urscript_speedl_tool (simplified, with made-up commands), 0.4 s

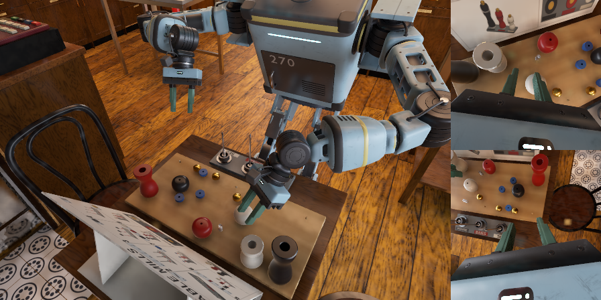R -160 471 732, -10 86 -50, -98 0 20, 44. L 26 588 414, -50 83 -23, -41 0 91, 31. Base. Camera 1430, -3 66 75, 100 5 0

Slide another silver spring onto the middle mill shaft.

right: speedl(in_tool([-0.034, 0.211, 0.009, 0.09, -0.08, -0.13]), a=5)
right: rq_move(143)
left: speedl(in_tool([0.078, 0.065, 0.118, -0.05, 0.04, 0.06]), a=5)
left: rq_move(183)
set_base([0.000, 0.000, 0.000])
